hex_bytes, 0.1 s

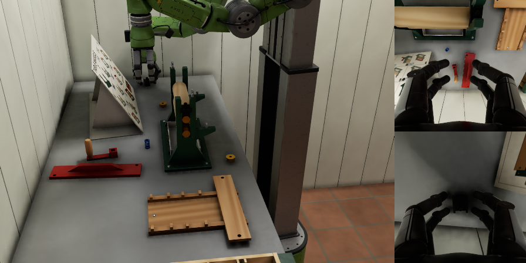R -237 737 1808, 0 100 0, -97 0 -25, 45, tips 18 -31 146, 18 31 146, -18 30 146, -18 -30 146. L -160 466 1184, 0 100 -1, 10 -1 -100, 42, tips 19 29 146, 18 -29 146, -18 -29 146, -18 29 147. Base. Camera 763, -1 49 87, 100 1 0

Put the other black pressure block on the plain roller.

800800800800800800AA88018248008007E58018007E27FF800814804800800800800800800AB8800800800800800800800800800800800800800800800
